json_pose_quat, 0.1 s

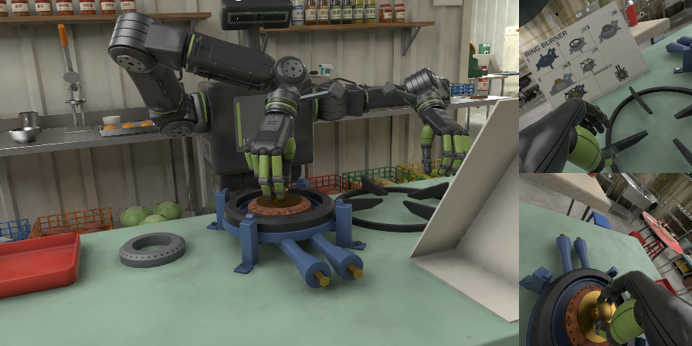R 465 -101 92, 0 1 -100, 73 -69 -1, 24, tips 16 25 124, 25 64 125, 7 66 125, -10 43 56, -22 41 51. L 429 274 75, 15 -22 -97, -99 0 -15, 32, tips 15 -23 124, 21 -71 125, 4 -70 125, -12 -71 121, -27 -73 110. Base. Camera 1195 -368 325, -92 29 -25, 32 95 -5
{"right": {"position": [0.465, -0.101, 0.092], "rotation": [0.003, -0.919, -0.395, 0.000], "gripper": 0.024, "thumb": [0.016, 0.025, 0.124], "index": [0.025, 0.064, 0.125], "middle": [0.007, 0.066, 0.125], "ring": [-0.010, 0.043, 0.056], "little": [-0.022, 0.041, 0.051]}, "left": {"position": [0.429, 0.274, 0.075], "rotation": [0.024, 0.695, -0.707, 0.129], "gripper": 0.032, "thumb": [0.015, -0.023, 0.124], "index": [0.021, -0.071, 0.125], "middle": [0.004, -0.070, 0.125], "ring": [-0.012, -0.071, 0.121], "little": [-0.027, -0.073, 0.110]}, "base": [0.000, 0.000, 0.000]}

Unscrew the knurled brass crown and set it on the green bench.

{"right": {"position": [0.463, -0.099, 0.094], "rotation": [0.003, -0.788, -0.615, -0.001], "gripper": 0.010, "thumb": [0.013, 0.043, 0.119], "index": [0.023, 0.054, 0.122], "middle": [0.006, 0.055, 0.122], "little": [-0.021, 0.041, 0.051]}, "left": {"middle": [0.003, -0.071, 0.125], "ring": [-0.012, -0.072, 0.121]}, "base": [0.000, 0.000, -0.001]}
